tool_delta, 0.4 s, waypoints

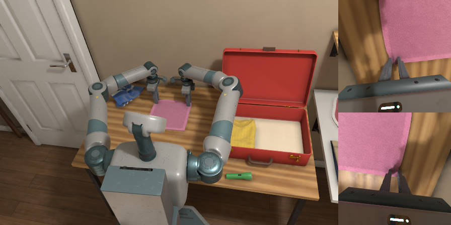R -19 1275 1303, 0 100 0, 23 0 97, 20. L -226 1275 1350, 0 100 0, -23 0 -97, 20. Base. Camera 2050, -8 72 69, 99 11 0

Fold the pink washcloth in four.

R500494503500500500490 L500507504500500500490 B500500500
